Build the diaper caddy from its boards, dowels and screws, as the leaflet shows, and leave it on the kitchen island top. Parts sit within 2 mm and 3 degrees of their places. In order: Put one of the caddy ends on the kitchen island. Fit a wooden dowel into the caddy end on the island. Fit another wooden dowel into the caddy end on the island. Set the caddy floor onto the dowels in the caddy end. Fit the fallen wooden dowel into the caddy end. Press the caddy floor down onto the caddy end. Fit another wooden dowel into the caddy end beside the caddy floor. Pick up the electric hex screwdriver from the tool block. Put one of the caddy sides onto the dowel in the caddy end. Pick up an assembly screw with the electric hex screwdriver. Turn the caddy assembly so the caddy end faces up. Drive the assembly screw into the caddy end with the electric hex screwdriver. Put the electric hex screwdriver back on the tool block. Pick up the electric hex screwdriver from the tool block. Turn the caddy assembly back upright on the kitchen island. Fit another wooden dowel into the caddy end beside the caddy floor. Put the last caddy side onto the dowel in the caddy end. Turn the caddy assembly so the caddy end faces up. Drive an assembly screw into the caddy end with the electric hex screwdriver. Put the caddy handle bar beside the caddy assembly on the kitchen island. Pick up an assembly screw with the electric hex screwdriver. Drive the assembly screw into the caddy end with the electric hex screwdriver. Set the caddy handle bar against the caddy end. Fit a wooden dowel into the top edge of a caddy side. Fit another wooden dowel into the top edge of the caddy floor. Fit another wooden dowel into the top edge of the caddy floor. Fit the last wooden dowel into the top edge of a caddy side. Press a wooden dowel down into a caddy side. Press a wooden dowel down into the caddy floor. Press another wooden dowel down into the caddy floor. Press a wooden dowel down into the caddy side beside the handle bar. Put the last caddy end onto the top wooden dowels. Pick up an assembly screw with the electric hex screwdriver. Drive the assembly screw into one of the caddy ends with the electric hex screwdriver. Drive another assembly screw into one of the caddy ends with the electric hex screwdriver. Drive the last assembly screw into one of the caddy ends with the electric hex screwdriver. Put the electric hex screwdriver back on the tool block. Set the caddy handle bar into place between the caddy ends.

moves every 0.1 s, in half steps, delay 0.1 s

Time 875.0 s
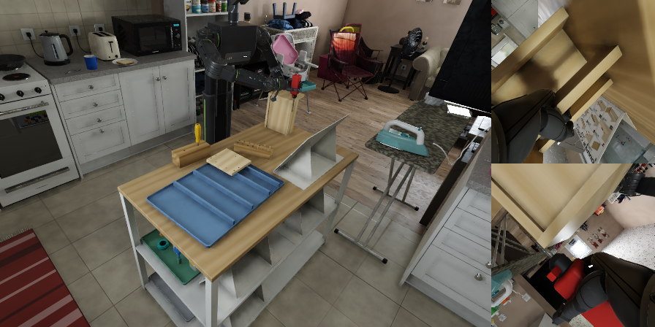C536 R593639634596502472528510596030t512499606i522545600m504538600r488539599l476548590e473612615 L595687661568505427573488567000t504456596i519466554m505467554r489471552l478420589e571654778

R501498498 L499498497502508501500i498499500m499500500r503496497l501499500
Li497498499m499499500r504495497l501500500
Li497497499l501501500
Li497498497m500499499r504496495l501503501
Li498499496m500499498r503497493l501504502
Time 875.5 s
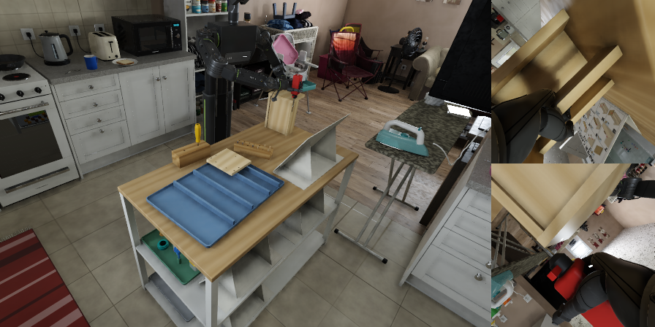C536 R593639634596503472528510596030t512499606i522545600m504538600r488539599l476548590e474611615 L595687661565506424576488564000t504456596i516463555m504466555r493468553l479421590e574652777

Li500500494m501500497r501498491l501507502
hold
hold
R496496502 L497498501500500500500i503502499m500501499r496500495l499488495
Li503503498r495499494l499487496
